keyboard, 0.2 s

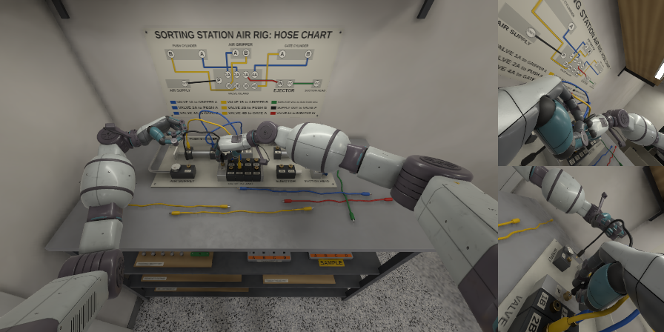R -110 573 628, -35 88 32, -93 -37 0, 0, tips 18 50 152, 35 72 156, 8 62 151. L -239 441 596, 92 20 -33, -37 21 -90, 0, tips 24 -47 134, 28 -65 136, 9 -56 79. Base. Head 0 45. Camera 666, 0 71 71, 100 0 0

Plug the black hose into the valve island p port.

R> f1
